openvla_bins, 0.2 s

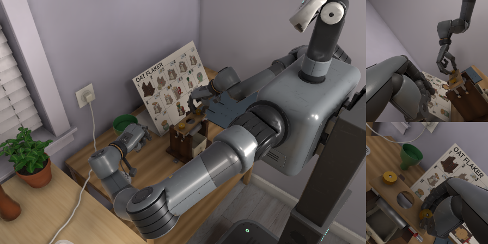R 65 -45 1342, 0 72 69, -89 -31 33, 16, tips 14 31 123, 25 63 124, 6 65 124, -14 43 56. L -129 58 1156, 33 13 93, -36 93 0, 0, tips 23 -44 80, 24 -48 124, 6 -44 75, -13 -40 67. Base. Camera 1090, 0 -72 -69

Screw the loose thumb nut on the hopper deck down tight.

128 128 128 128 128 128 12 120 102 138 129 140 132 128 142 134 128 128 128 128 128 128 128 128 128 0 128 128 128 128 128 128 128 128 128 128 128 128 128 128 128
